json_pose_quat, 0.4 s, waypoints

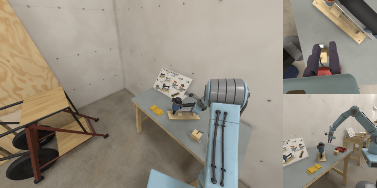R 632 7 1021, 22 32 -92, 93 -34 11, 20. Camera 20 214 1582, 73 27 -63, 34 -94 0
{"arm": {"position": [0.632, 0.007, 1.021], "rotation": [0.066, -0.796, -0.572, -0.186], "gripper": 0.020}}

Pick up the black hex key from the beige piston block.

{"arm": {"position": [0.552, -0.073, 0.926], "rotation": [0.009, -0.713, -0.701, -0.011]}}
